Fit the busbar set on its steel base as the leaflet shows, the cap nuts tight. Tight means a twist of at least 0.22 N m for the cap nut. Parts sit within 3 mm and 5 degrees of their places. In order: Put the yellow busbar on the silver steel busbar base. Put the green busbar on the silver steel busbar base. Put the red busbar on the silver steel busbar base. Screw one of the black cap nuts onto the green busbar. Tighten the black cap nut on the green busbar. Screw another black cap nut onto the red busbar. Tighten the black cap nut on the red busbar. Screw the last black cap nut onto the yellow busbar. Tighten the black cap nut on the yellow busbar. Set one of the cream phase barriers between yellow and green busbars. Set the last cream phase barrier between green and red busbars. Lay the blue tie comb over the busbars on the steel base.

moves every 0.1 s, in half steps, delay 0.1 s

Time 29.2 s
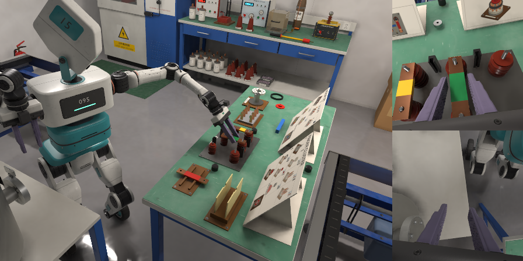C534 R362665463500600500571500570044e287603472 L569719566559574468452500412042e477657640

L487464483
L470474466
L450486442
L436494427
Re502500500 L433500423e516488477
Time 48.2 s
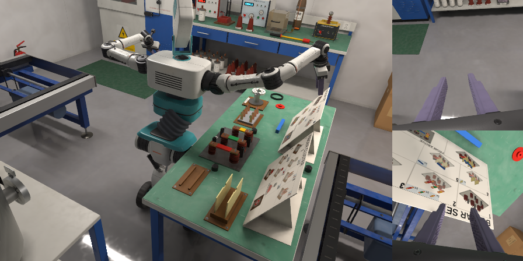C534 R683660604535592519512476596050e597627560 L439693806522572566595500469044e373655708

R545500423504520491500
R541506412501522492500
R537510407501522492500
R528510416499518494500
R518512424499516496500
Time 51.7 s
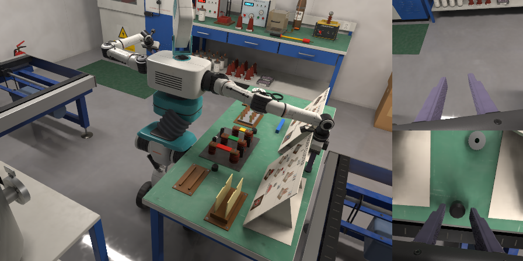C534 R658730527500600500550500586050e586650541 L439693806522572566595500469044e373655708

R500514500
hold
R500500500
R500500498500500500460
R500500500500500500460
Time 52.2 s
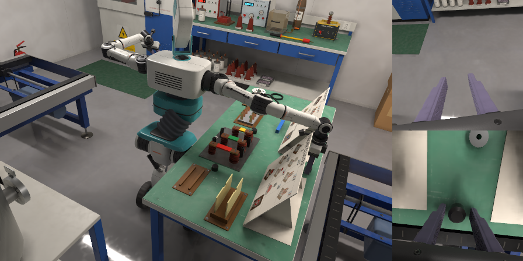C534 R658733527500600500550500586050e586650542 L438693806522572566595500469044e373655708

R500500500500500500460
R500500500
hold
hold
hold
R500500500500500500461
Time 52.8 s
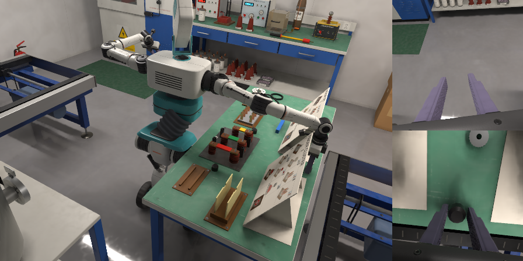C534 R658733527500600500550500586032e586650542 L438693806522572566595500469044e373655708

hold
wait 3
R500478500
R504454499500502498500
R521428496499508496500
R540410493497512495500
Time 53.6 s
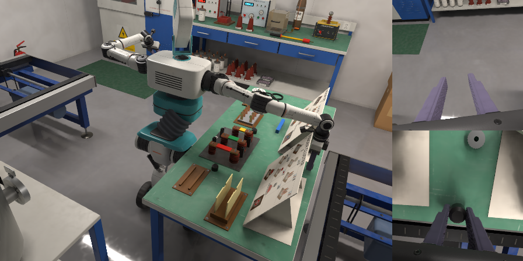C534 R659726527501600500552500586032e585648541 L438693806522572566595500469044e373655708

R550402491495516493500
R552400491496516491500
R541398497499512494500
R521404508
R478434522507490505500
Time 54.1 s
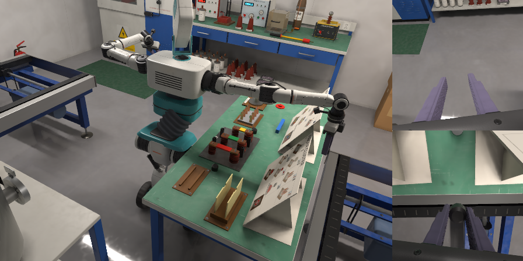C534 R670699526506600498562498579032e595641551 L438693806522572566595500469044e373655708

R435466533512476512500e458486464
R414488539515470517500
R407500542515468519500
R408506548515466517500
R413506553514464515500
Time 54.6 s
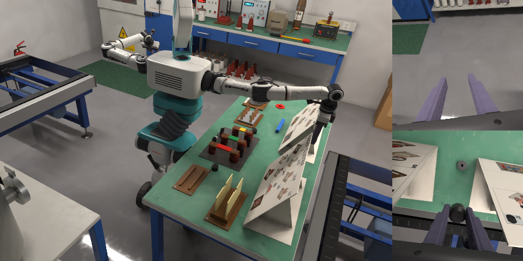C534 R650693537492599508539495592032e581637541 L439693806522572566595500469044e373655708

R421506563512462510500
R430508573509462508500
R440508581508462501500
R454508585507462497500
R467508590504462491500e482514489
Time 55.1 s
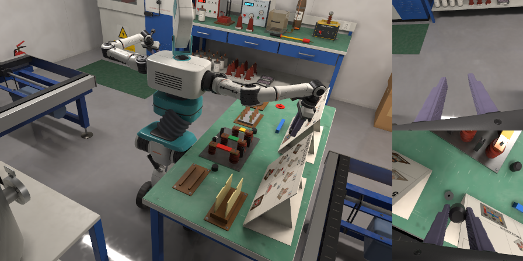C534 R633695556486598510505490599032e569637535 L438693806522572566595500469044e373655708

R477508593502462488500
R483508592503464486500
R485506591503464484500
R488506589503464484500
R488506589501464484500
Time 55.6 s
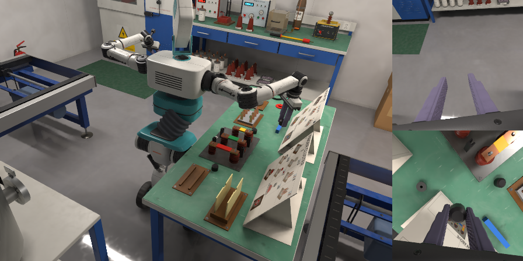C534 R628696580497600507470492595032e568640534 L438693806522572566595500469044e373655708

R488508587501464484500
R488506585501464484500
R486506585503464484500
R488504585503466482500e532516512
R486504585501466484500
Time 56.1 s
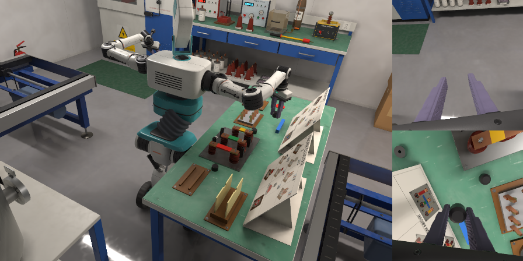C534 R625698604510599509440499580032e575642537 L438693806522572566595500469044e373655708

R488504585501464484500
R488506587501464484500
R486506587501464484500
R486506589501466484500
R485504591501466484500
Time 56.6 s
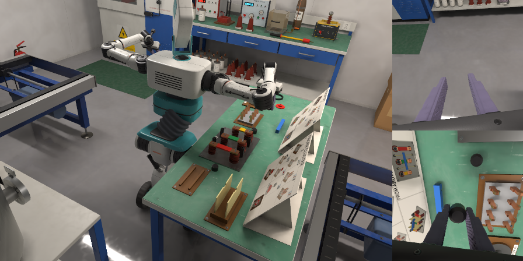C534 R621700627522597513418511556032e590644546 L438693806522572566595500469044e373655708

R483504594501464486500
R478504598501464486500
R473504601500464488500
R467504604500464490500
R462504607499466492500
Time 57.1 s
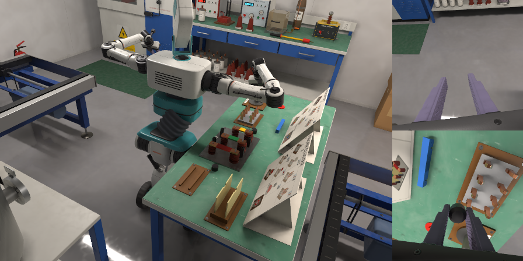C534 R615701655528594522406522525032e610653568 L438693806522572566595500469044e373655708

R458504606497468493500
R453504603496470497500e539548629
R447502600496472499500e524532626
R446500594496474501500e511522620
R446500586497478504500e501506604
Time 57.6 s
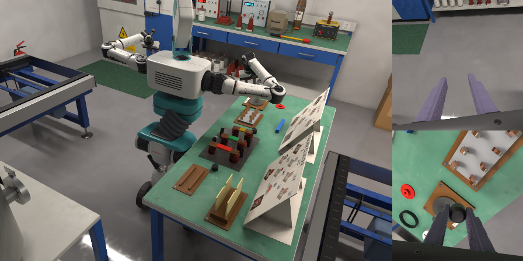C534 R602701682523594525403524498032e619664603 L439693806522572566595500469044e373654708

R450502572497482506500e497492583
R452500564497484506500e493480574
R442500571495482507500e487478583
R431500579492482509500e478476596
R424500582490482508500e472470599
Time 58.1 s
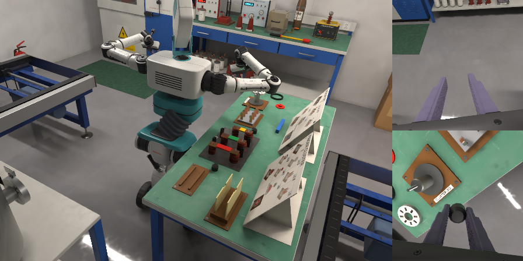C534 R588702700515596523404519482032e618661622 L438693806522572566595500469044e373655708

R420498579492484509500e462470599
R415498574490488508500e452478597 Le500496500
R410500567488490508500
R406500560489492506500
R402498555489496506500e428470582
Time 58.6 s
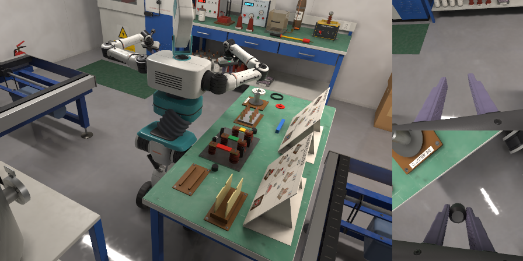C534 R563702722504599511406508468032e602654655 L438693806522572566595500469044e373654708

R403498551487498506500e421466577
R406498546487500506500e416482570
R424500535489500504500
R447500523493500503500
R474498511
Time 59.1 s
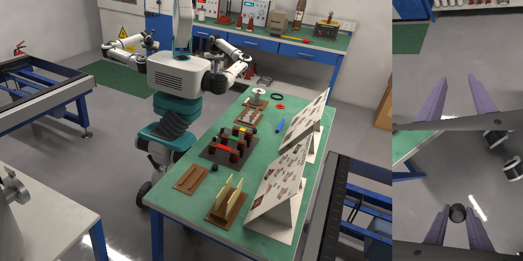C534 R541701733500600500406500467032e582649672 L438693806522572566595500469044e373655708

hold
R500500502
hold
R500500500
B499500499
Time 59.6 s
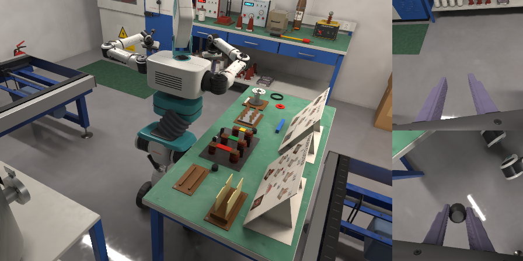C534 R540701733500600500406500467032e581649672 L438693806522572566595500469044e373655708

B497500493
B494500483
B490500470
R502500498 L504500501 B486501457
B482501447
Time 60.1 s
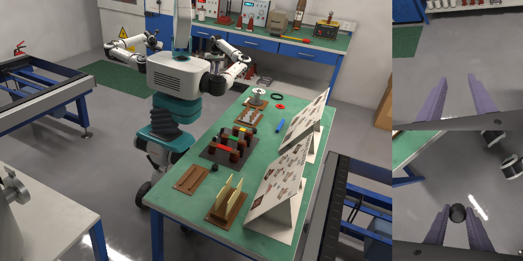C534 R547701724500600500403500475032e583649660 L452693806527572564592500461044e379655713

B479501438
L500498498 B477501432
R500498498 L502498498 B476502427
B475502424
B475502424
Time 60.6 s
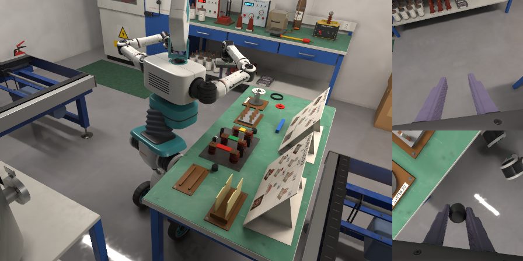C534 R564701694500600500400500501032e582649622 L494693797543572554579500438044e399655727

B476502426
R500500500 B477501430
B479501437
B481501445
L498500502 B485501454
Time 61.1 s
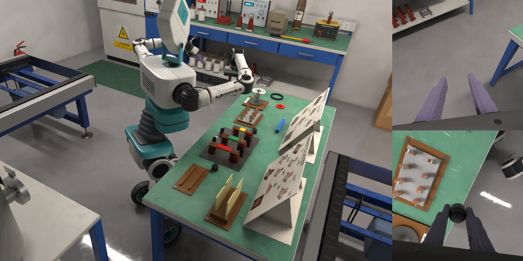C534 R572701661500600501403500526032e572649587 L531693779555572542561500421044e421655735

R500500502 B489500466
B493500478
R500500502 L498500502 B497500490
R499500504 B499500493
L498502502 B500500486
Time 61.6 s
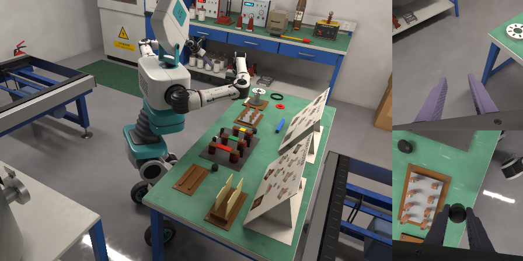C534 R573701651500600500406500533032e567649578 L540693772558572538555500416044e427655737

B500500473
R501500496 L502500498 B500500461
L505500497 B500500451
B500500442
B500500435
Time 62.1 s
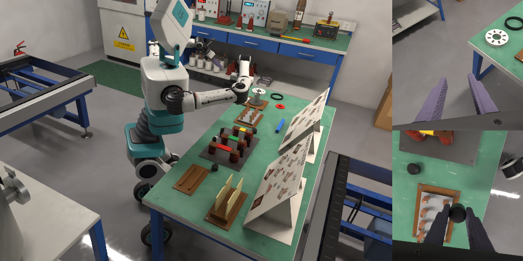C534 R580701633500600500412500548032e562649561 L567693757563572528541500409044e449655740

B500500429
R500498498 B500500425
B500500423
L500498498 B500500423
R500500500 B500500425
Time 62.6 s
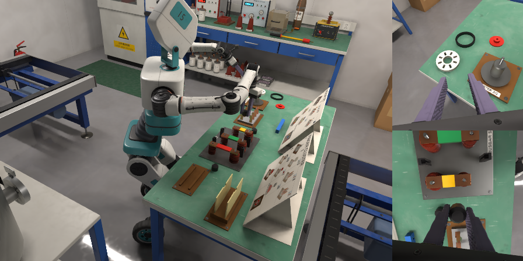C534 R584701601500600500427500568032e550649539 L602693725568572511516500401044e481655739

B500500428
B500500434
L500500502 B500500441
R500500502 B500500449
B500500459
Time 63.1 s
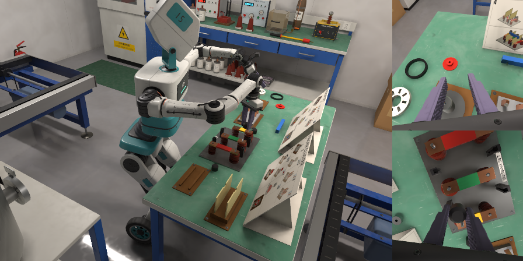C534 R580701568500600500448500585032e528649515 L630693682569572493489500401044e521655726

L500500502 B500500470
B500500482
R500500502 L497500504
hold
hold
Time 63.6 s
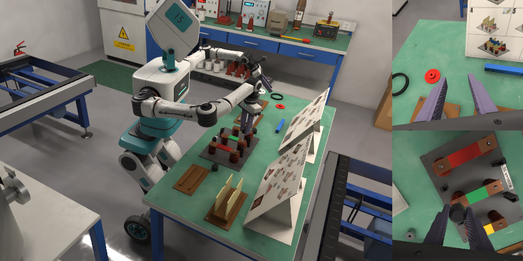C534 R577702561500600500453500588032e523649511 L635693672568572488484500401044e527655723

L500500500
R502498500
hold
R500500502
hold
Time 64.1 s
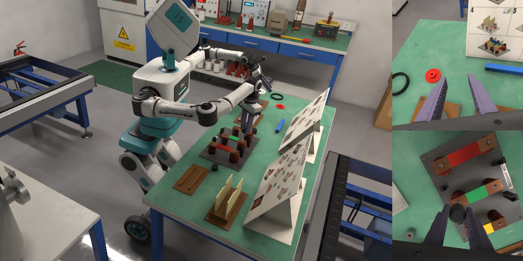C534 R577701561500600500453500588032e523649512 L635693673568572488483500401044e527655723

hold
R500502500
R500514502500508500500
R501528504500514500500
R502534502500514500500
R502532502500512500500
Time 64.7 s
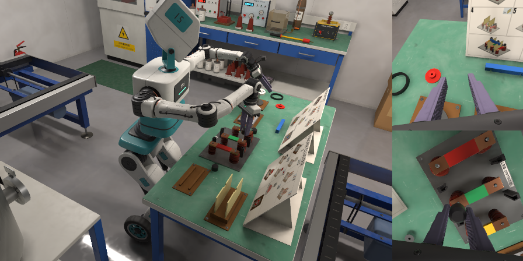C534 R577705562500600500458500591032e523651512 L635693672568572488483500401044e527655723

R500520502
hold
hold
hold
R500504500
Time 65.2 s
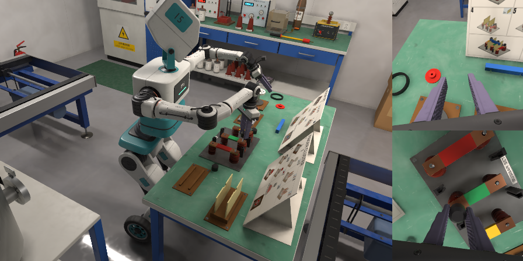C534 R578709562500600500463500593032e523653511 L635693672568572488483500401044e527655723

R500510498
R498518498
R498522500
R500522500
R500518500
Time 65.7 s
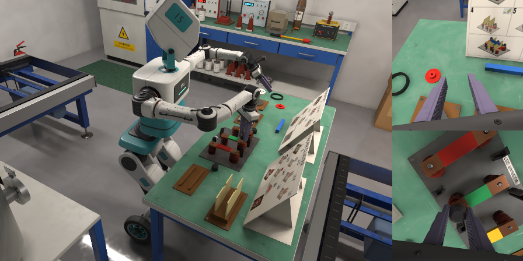C534 R577714562500600500463500593032e523655511 L635693672568572488483500401044e527655723

R500510500
hold
hold
R500504500500544502500
R500504500500590502500
R500504500500606500500
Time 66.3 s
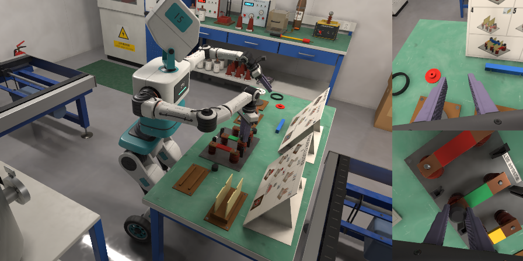C534 R577714562500600500474500597032e523656511 L635693672568572488483500401044e527655723

R500504500500608500500
R500504500500608500500
R500504500500608500500
R500504500500608502500
R500504500500608500500
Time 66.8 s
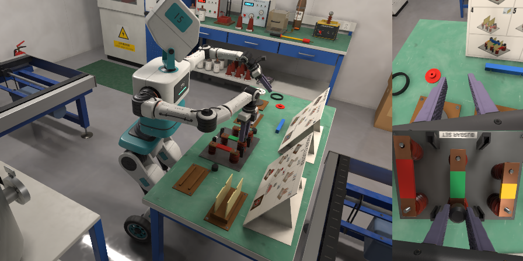C534 R577714562500600500574500567032e523656511 L635693672568572488483500401044e527655723

R500504500500606500500
R500504500500606500500
R500504500500608500500
R500504500502608500500
R500504500500608500500
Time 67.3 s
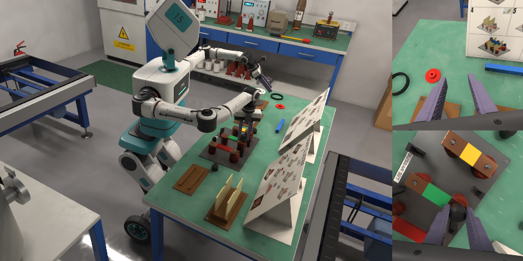C534 R577715562500600500599500484032e523656511 L635693672568572488483500401044e527655723

R500504500500608500500
R500504500500608500500
R500502500500608500500
R500502500500608500500
R500502500500608500500e502510500
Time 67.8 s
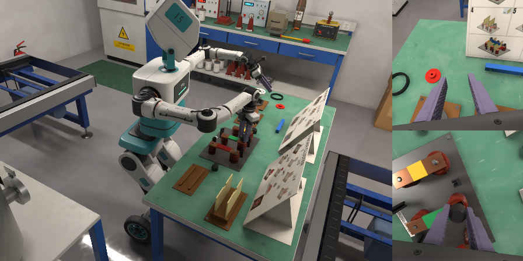C534 R577715562500600500530500405032e523656511 L635693672568572488483500401044e527655723

R500502500500606500500
R500502500500606500500
R500502500500606500500
R500502500500606500500
R500502500500606500500
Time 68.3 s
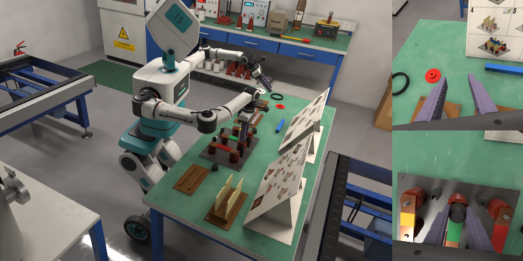C534 R577715562500600500444500417032e523658511 L635693672568572488483500401044e527655723

R500502500500606500500
R500502498500606500500
R500502498500608500500
R500502498500608500500
R500502500500598500500
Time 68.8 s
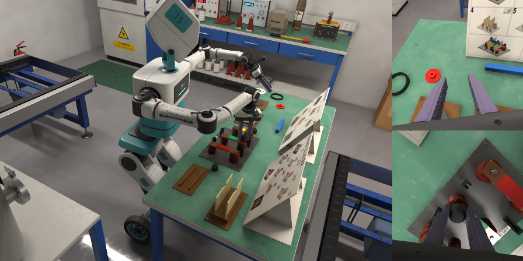C534 R577715562500600500401500513032e523659512 L635693673568572488483500401044e527655723

R500502500500562500500
hold
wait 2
R500502498500500500510
R500502498500500500509
hold
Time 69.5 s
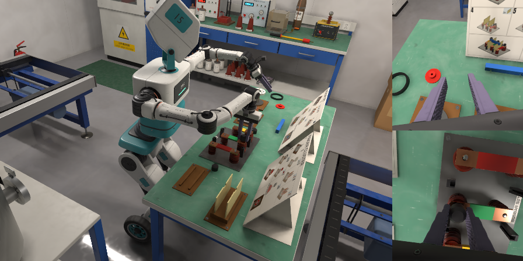C534 R577715562500600500413500549032e523659512 L635693673568572488483500401044e527655723

hold
hold
hold
R500500502500476500500
R500500502500434500500
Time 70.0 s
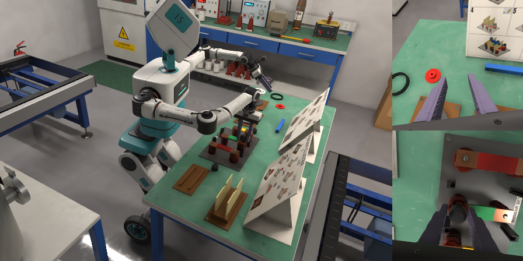C534 R577715562500600500413500549041e523659511 L635693672568572488483500401044e527655723

R500500500500404498500
R500498500500394498500
R500498500500392500500
R500500500500392500500
R500500500500394500500
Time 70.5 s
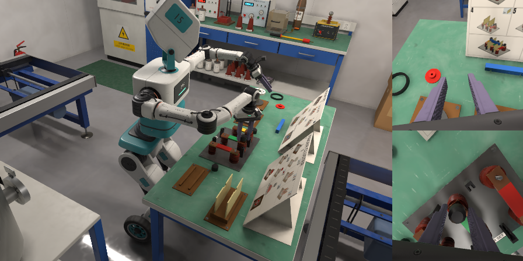C534 R577715562500600500405500468041e523658511 L635693672568572488483500401044e527655723

R500500500500394500500
R500500500500394500500
R500500500500392500500
R502500500500392498500
R502500500500394498500
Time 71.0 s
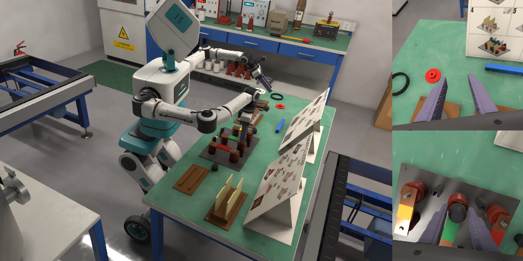C534 R577715562500600500486500401041e523657511 L635693672568572488483500401044e527655723

R500500500500394500500
R498500500500394500500
R500500500500394500500
R500500500500392500500
R500500500500392500500
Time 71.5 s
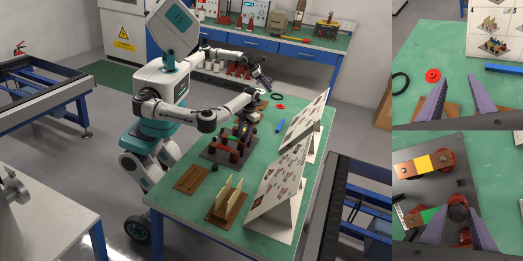C534 R577715562500600500576500435041e523657511 L635693672568572488483500401044e527655723

R500500500500394500500
R500500500500394500500
R500500500500392500500
R500500500500392500500
R500500500500394500500
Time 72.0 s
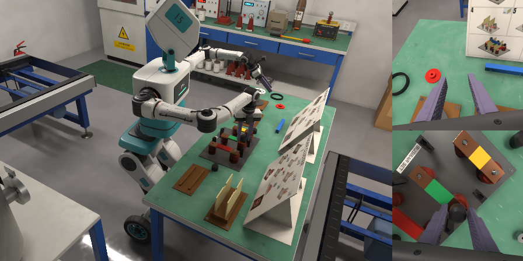C534 R577715562500600501598500520041e523656511 L635693672568572488483500401044e527655723

R500500500498394500500
R500500500498394500500
R500500500500394500500
R500500500500392500500
R500500498500416500500
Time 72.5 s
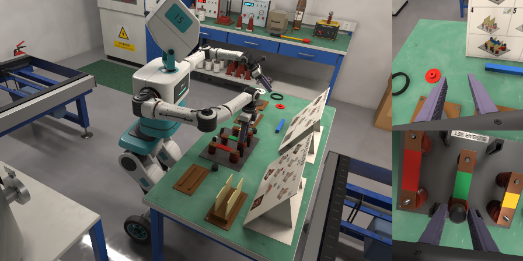C534 R577715562500600500526500597041e523656511 L635693672568572488483500401044e527655723

R500500500500460500500
hold
hold
R500500500500500500460
hold
hold
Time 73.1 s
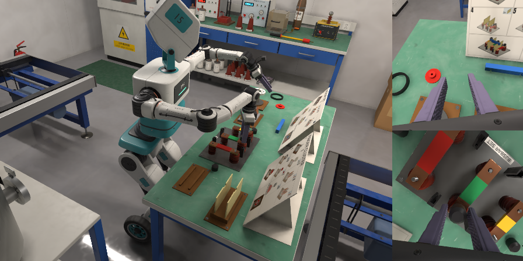C534 R577715562500600500498500600041e523656511 L635693672568572488483500401044e527655723

hold
hold
hold
R500500500500526500500
R500500500500568500500
R500500500500596500500
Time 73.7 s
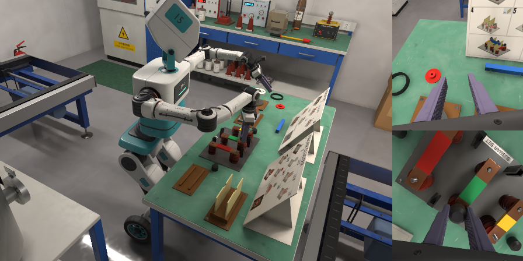C534 R577715562500600500512500599033e523656511 L635693673568572488483500401044e527655723

R500500500500606500500
R500500498500606500500
R500500498500606500500
R500500498500608500500
R500500498500608500500e502510500
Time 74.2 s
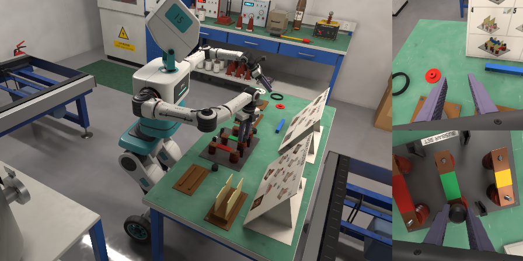C534 R577715562500600500590500544033e523656511 L635693673568572488483500401044e527655723

R500500498500608500500
R500500498500608500500
R500500498500606500500
R500500498500606500500
R500500498500608500500
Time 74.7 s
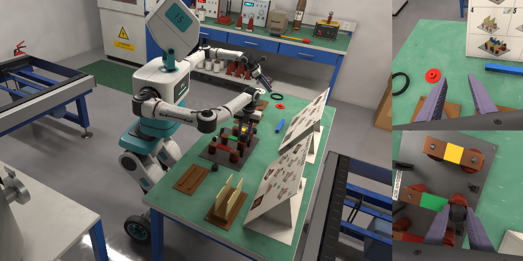C534 R577715562500600500585500448033e523657511 L635693673568572488483500401044e527655723

R498500498500608500500
R498500500500606500500
R498500500500606500500
R498500500500608500500
R498500500500608500500
